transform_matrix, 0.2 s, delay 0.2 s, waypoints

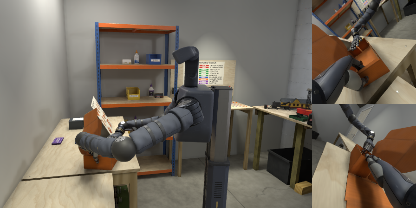R 508 -172 9, 5 55 -84, 21 81 54, 28, tips 51 106 74, 27 143 97, 4 153 102, -17 145 98, -40 123 85. L 537 77 53, 0 -20 -98, 3 98 -20, 3, tips 16 -38 122, 23 -56 123, 6 -57 122, -10 -43 56, -22 -42 51. Base. Camera 145 1227 607, 7 -98 -20, -100 -7 1
right matrix: -0.976 0.211 0.047 0.508 0.202 0.813 0.546 -0.172 0.077 0.542 -0.837 0.009; gripper: 0.028; thumb: 0.051 0.106 0.074; index: 0.027 0.143 0.097; middle: 0.004 0.153 0.102; ring: -0.017 0.145 0.098; little: -0.040 0.123 0.085
left matrix: -1.000 0.031 -0.003 0.537 0.031 0.980 -0.197 0.077 -0.003 -0.197 -0.980 0.053; gripper: 0.003; thumb: 0.016 -0.038 0.122; index: 0.023 -0.056 0.123; middle: 0.006 -0.057 0.122; ring: -0.010 -0.043 0.056; little: -0.022 -0.042 0.051
base: 0.000 0.000 0.000

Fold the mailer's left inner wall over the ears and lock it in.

right matrix: -0.973 0.228 0.023 0.507 0.206 0.826 0.524 -0.174 0.101 0.515 -0.851 -0.008; gripper: 0.031; thumb: 0.049 0.103 0.079; index: 0.027 0.142 0.098; ring: -0.017 0.145 0.097; little: -0.041 0.117 0.092
left matrix: -0.999 0.033 -0.009 0.538 0.034 0.980 -0.198 0.073 0.003 -0.198 -0.980 0.038; gripper: 0.000; thumb: 0.017 -0.049 0.118; index: 0.021 -0.046 0.118; middle: 0.006 -0.049 0.118; ring: -0.010 -0.042 0.057
